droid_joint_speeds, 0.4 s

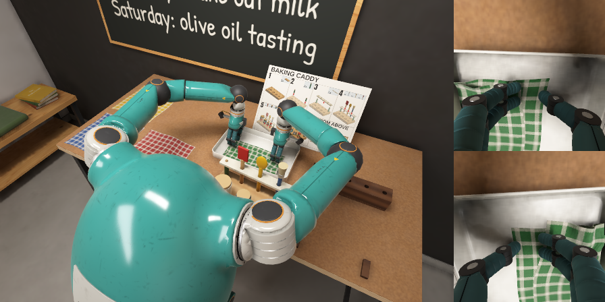R joints 100 42 -77 77 88 -83 -126, 567 -96 22, -2 0 -100, -100 -4 2, 25, tips 0 -21 145, 12 21 146, -12 21 146. L joints 100 43 -77 77 -90 84 57, 561 102 21, -5 0 -100, 100 3 -5, 25, tips 0 22 145, 12 -20 146, -12 -20 146. Torso joints 420. Base. Camera -202 -295 828, 61 35 -71, 50 -87 0

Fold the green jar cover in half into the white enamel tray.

[0.00, 0.00, 0.00, 0.00, 0.00, 0.00, 0.00, 0.80, 0.000, 0.000, 0.002, 0.000, 0.000, 0.000, 0.000, 0.000, 0.000, 0.00, 0.01, 0.00, 0.04, 0.00, 0.00, 0.03, 0.70, 0.000, 0.010, 0.001, 0.000, -0.004, 0.000, 0.000, -0.003, 0.000, 0.000, 0.000, 0.000, 0.000]
